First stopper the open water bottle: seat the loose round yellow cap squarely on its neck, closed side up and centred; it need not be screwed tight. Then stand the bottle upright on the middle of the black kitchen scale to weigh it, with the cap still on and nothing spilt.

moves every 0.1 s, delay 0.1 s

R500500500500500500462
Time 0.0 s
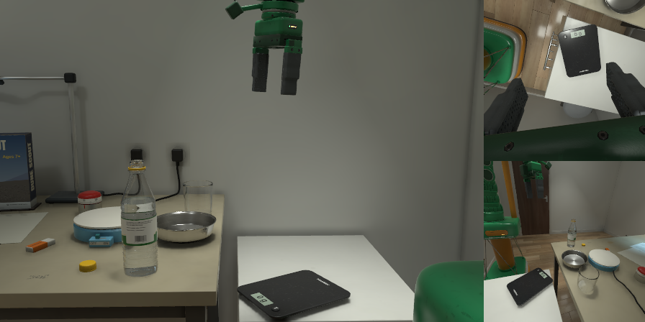C510 R514505463494600502453495588094e557405416

R497500499500497499500
R492501497501493498500
R486502495502488498500
R480502494503483497500
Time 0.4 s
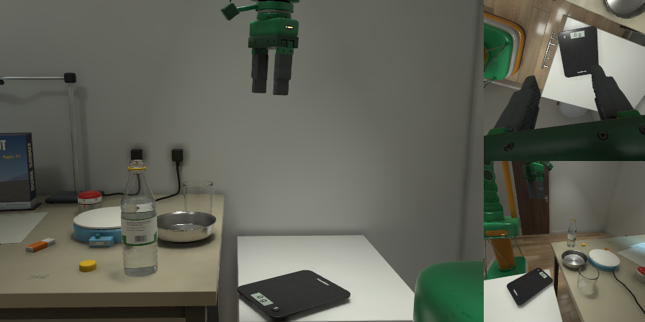C510 R511506462495600503447495584056e555405416

R475502493503479495500
R471503491503475495500
R470504491504474495500
R469505491504474495500
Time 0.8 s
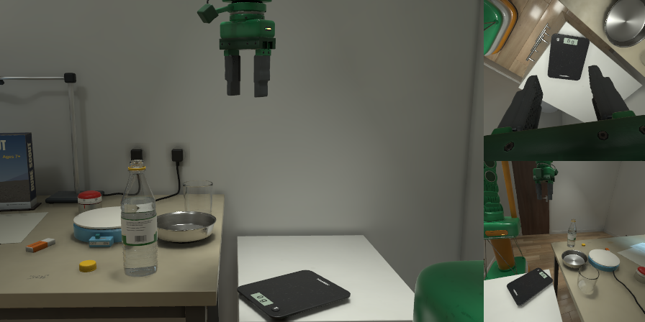C510 R500507459501600506421497561056e544407414

R469505491504473494500
R468504491504473495500
R468503491504474495500
R469504491504474495500
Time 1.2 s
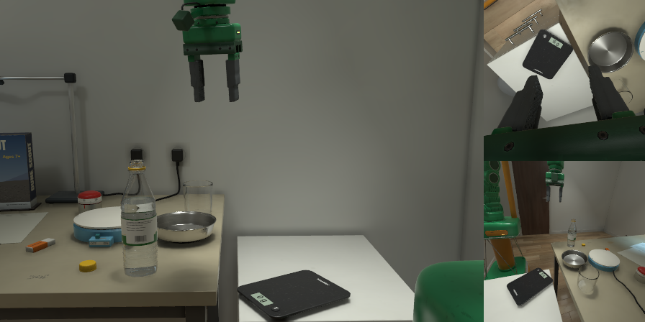C510 R486509455506599514403502525056e531411409

R468505491504473495500
R468504491504473495500
R468503491504474495500
R468502492504474495500
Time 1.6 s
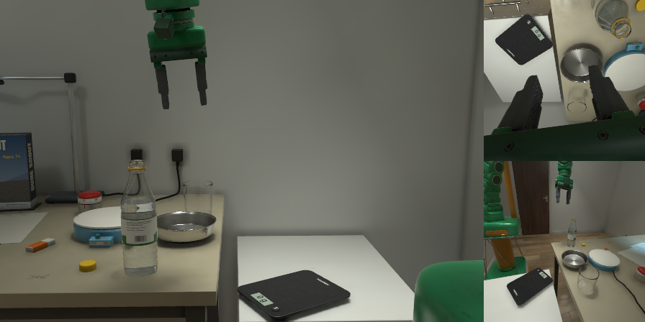C510 R471511451507597522402511484056e519415404

R468504491504473495500
R469505491504473495500
R468504491504474495500
R467503491504474495500
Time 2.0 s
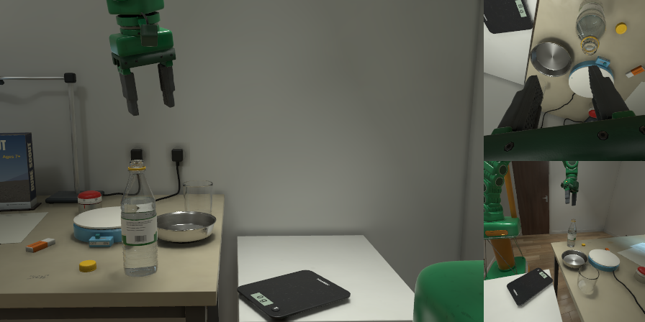C510 R457512448505595530418521447056e509419398

R467503492504473494500
R467504491503474493500
R468505491503475491500
R469503491503476488500
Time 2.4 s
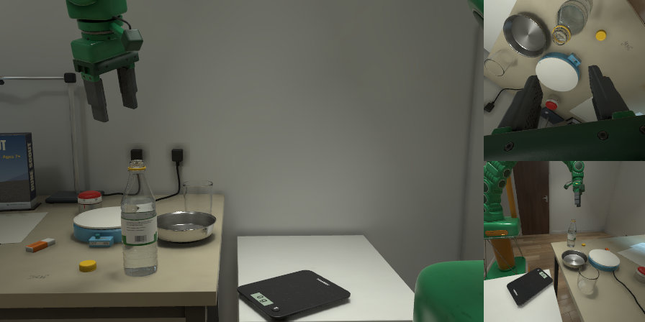C510 R442514444502593536447532421056e500425394

R471505491502477486500
R470508493502477486500
R475514496502477486500
R480523499502477486500
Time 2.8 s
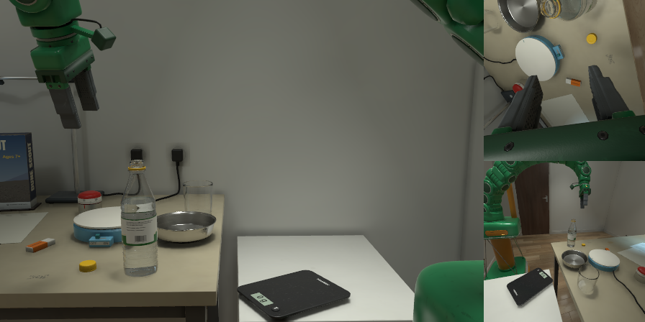C510 R429516440508591540486541410056e487434391

R486528503502477486500
R490532505502477486500
R494532506503476486500
R497533507503476486500
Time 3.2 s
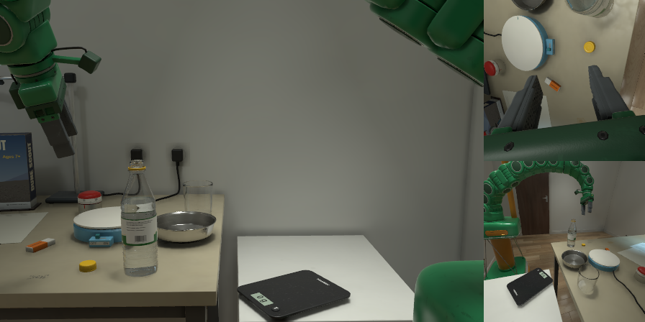C510 R423529441513588547528542414056e477448390

R499533508502477486500e491520497
R500532508502477486500
R499531508502477486500
R500530508502477486500
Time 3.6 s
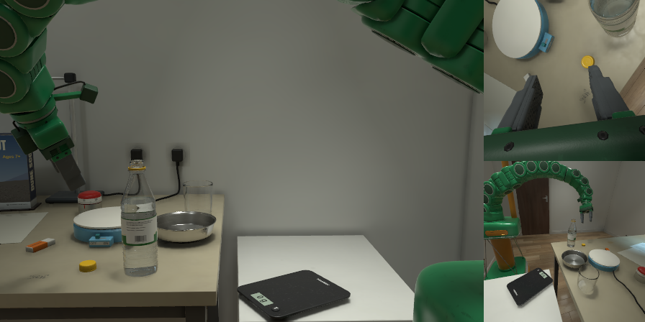C510 R422544445514583554565534432056e472458389

R501531509502477486500
R500532508502477486500
R500530508502478487500
R499528508502480488500
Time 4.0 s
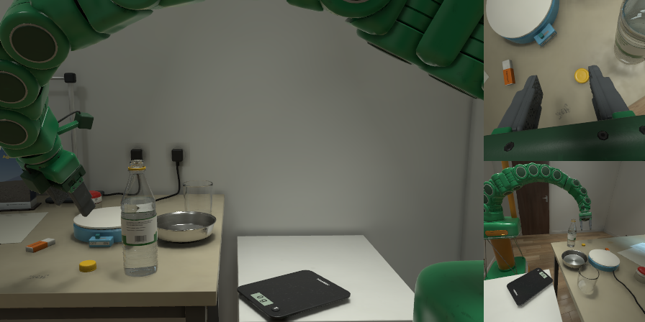C510 R423558448512579561590517460056e470468389

R499524506502482490500
R500520504501485491500
R500514504501489493500
R500510503501492496500
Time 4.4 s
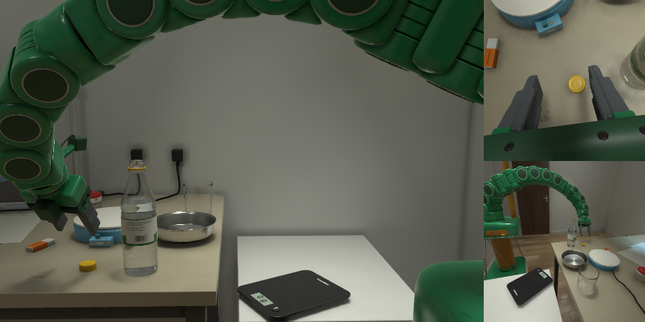C510 R422568451508576565599503485056e469476389

R500506501500495498500
hold
hold
R500499500
hold
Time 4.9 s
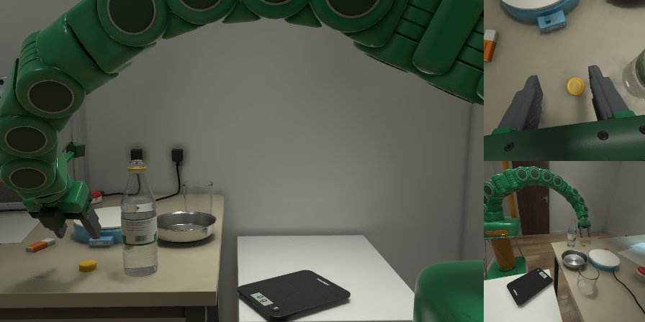C510 R422570452506575566600500491056e469478390

R501505501
R504513503
R505519504
R505522504
R504520504
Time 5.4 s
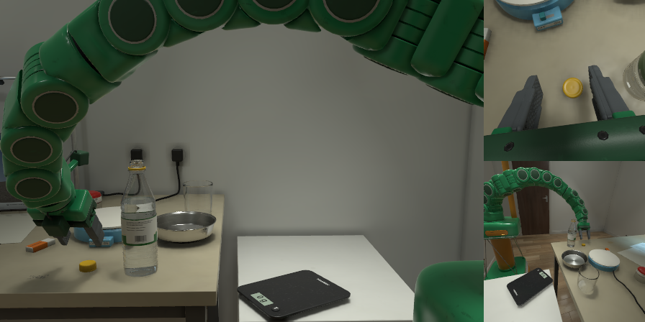C510 R424575453506575566600500491056e469481391

R503517503
R502515502
R501513502
R501508502
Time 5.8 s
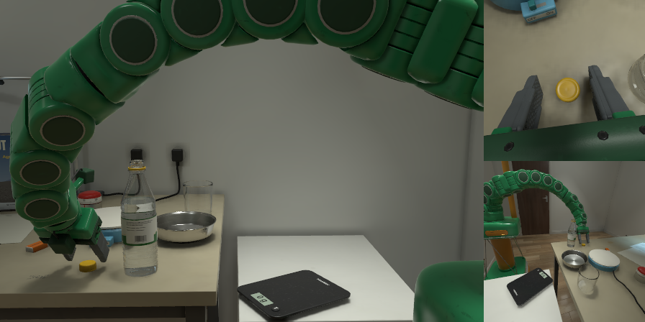C510 R425583454506575565600500491056e468487393

R500503501
R500500500
R500499500500500500460
R500499500500500500460
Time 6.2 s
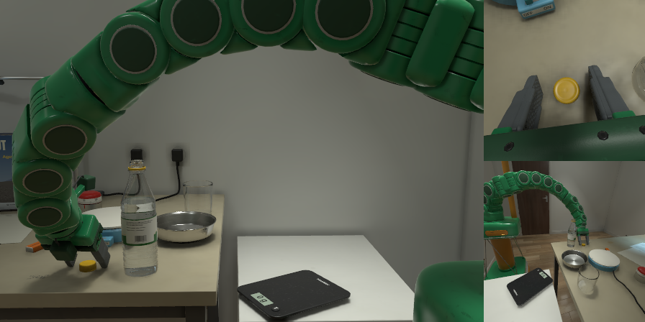C510 R425586454506575565600500491056e468489393

R500500500500500500460
R500500500500500500464
hold
hold
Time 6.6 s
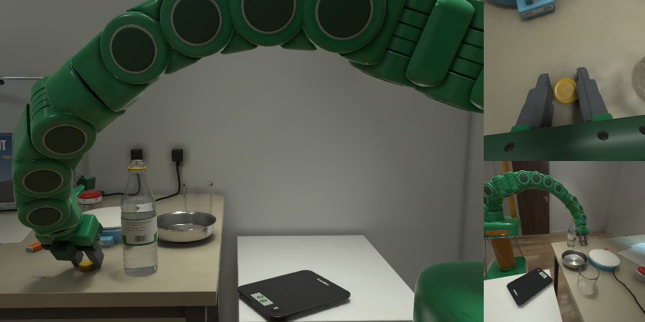C510 R425586454506575565600500491031e468489393

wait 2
R499488500
R497476500
R495464500
R494457499
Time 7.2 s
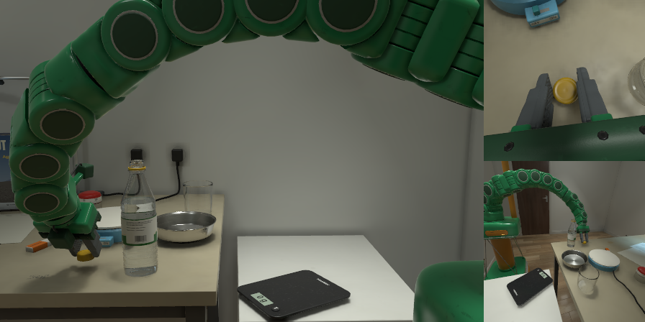C510 R424579454506575565600500491031e469485393

R493453499
R492451500
R493450500
R494452500
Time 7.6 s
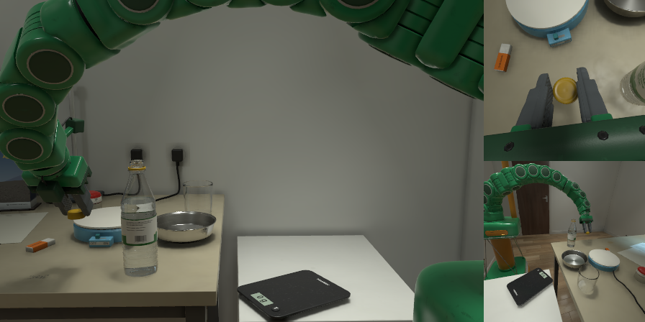C510 R421557454506575565600501491031e471471391

R497452500
R500451499
R507453495500499500500
R515459493499496499500
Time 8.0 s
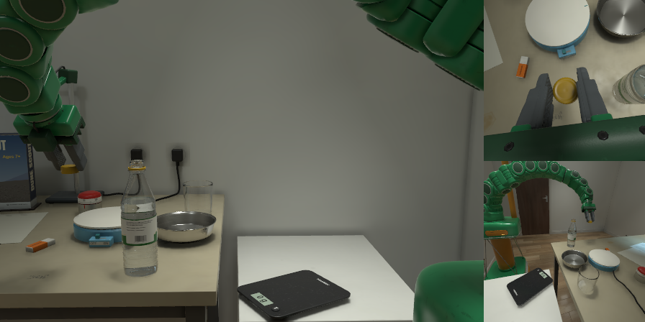C510 R420536454505575565600501491031e474459389

R522471491496492499500
R525482490495489499500e531459495
R530493488494488499500
R534500486494487498500
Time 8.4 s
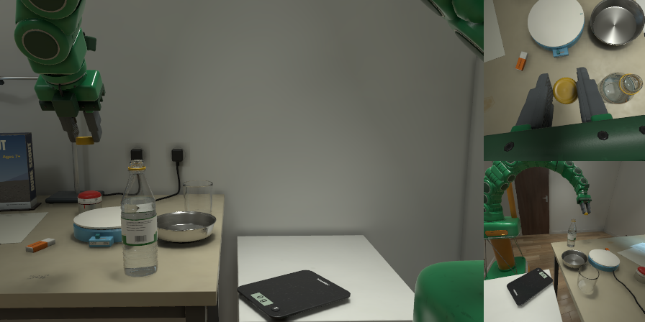C510 R430525450497579562600500505031e486441385

R537502487494487498500
R539507486493487498500
R535508487494489499500
R526508490495492499500
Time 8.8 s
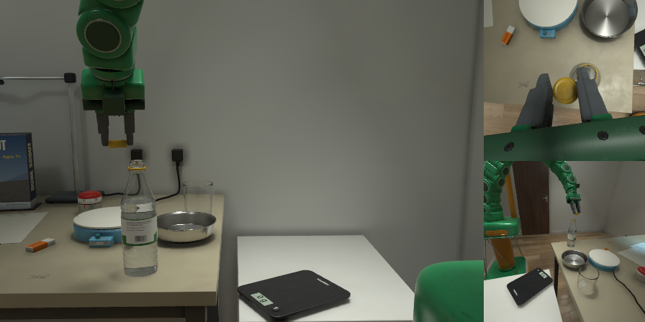C510 R446526444486583553597500525031e502429384

R516504494497495499500
R508503497498497499500
R502501499
R500500500
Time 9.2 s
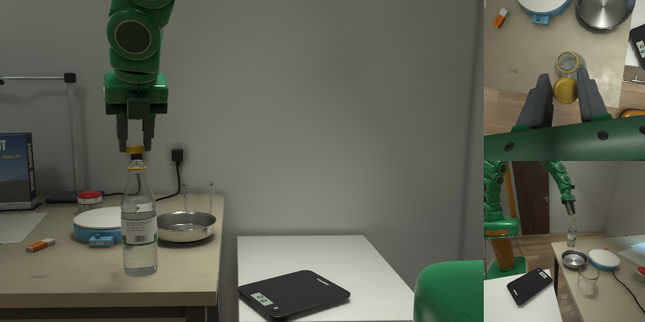C510 R452528441484586549595500532031e510426385

hold
hold
R499501510
R498503519
R497504522
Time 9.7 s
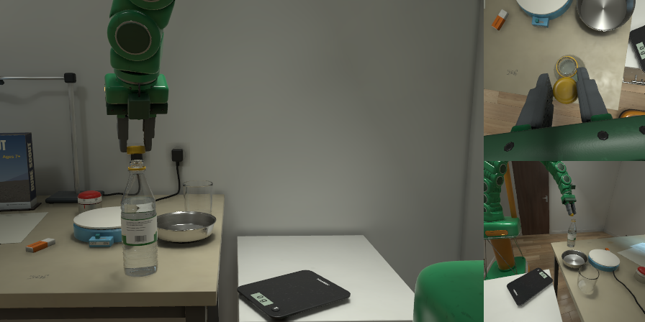C510 R452529444484586549595500531031e509426387

R496505520
R496506513
R498506506
R500505502
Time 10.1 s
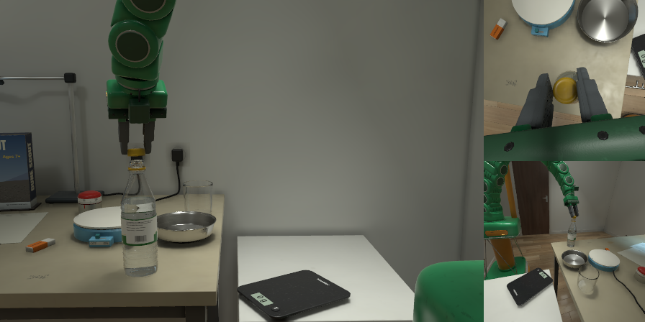C510 R450531451484586549595500532031e507429394

R501505500
R501504499
R501502499501501500500
R500502499503501501500
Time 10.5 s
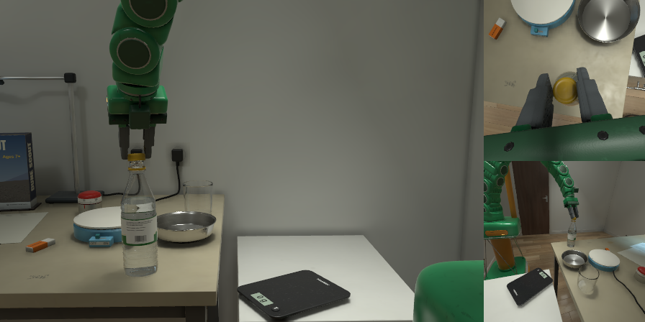C510 R450533452483585549595500531031e507430394

R500502499506500502500
R500502498510500503500
R500502499512500504500
R500501500508500503500e496512476
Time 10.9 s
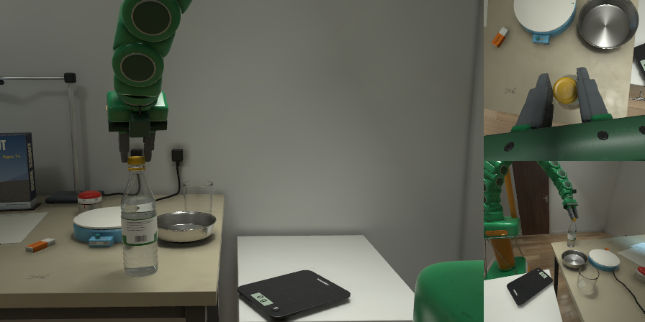C510 R450534451481578559595500531031e504434385

Re499504495
hold
hold
R500502500501500500527
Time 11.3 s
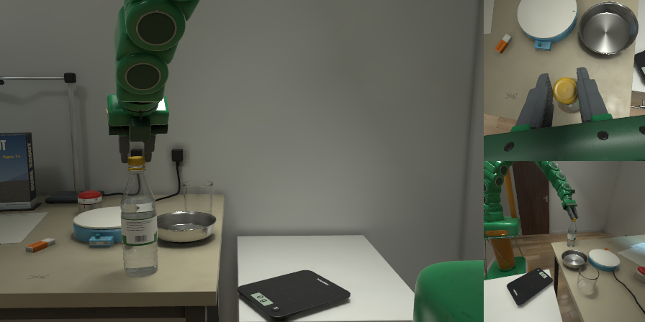C510 R450534451480576562595500531031e503436379

hold
hold
hold
R501506499501500500536
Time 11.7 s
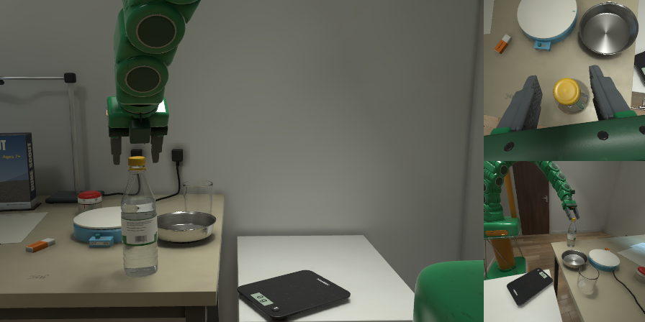C510 R450535451480575563595500531058e503437378

R501518497502500501500
R501529497503500501500
R501537498504500502500
R499539499504499502500
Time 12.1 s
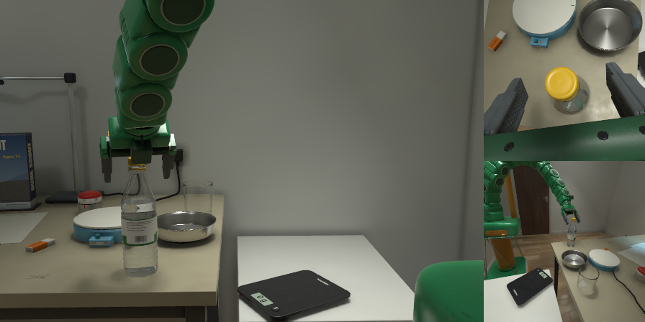C510 R451544450479573566595500531094e499444374

R499538502
R498533502501500501500
R498527503
R498517503
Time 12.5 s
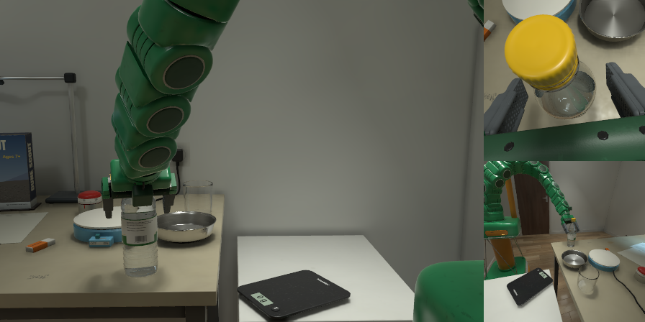C510 R450560451478570568595500531094e494462368

R500507501500499500500
hold
hold
hold
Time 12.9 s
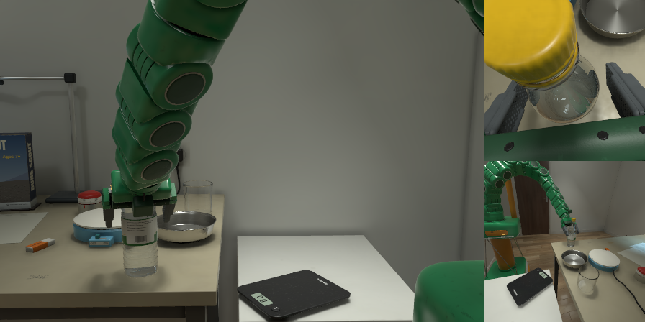C510 R450563452477570568595500532094e493467368

R500500500500500500460
R500500500500500500460
R500499500500500500460
R500499500500500500460
R500500500500500500460
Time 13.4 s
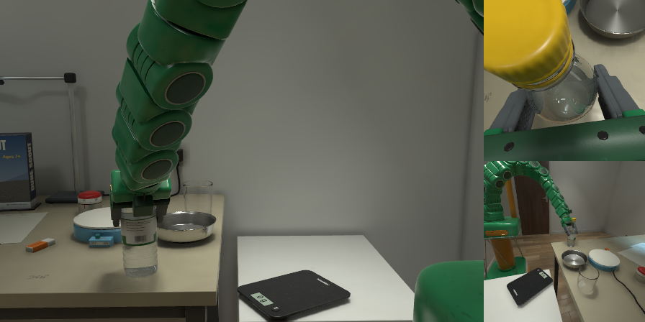C510 R450563452477570568595500532067e493467369

R500500500500500500490
R500495500500500500490
R500487500500500500490
R500480500
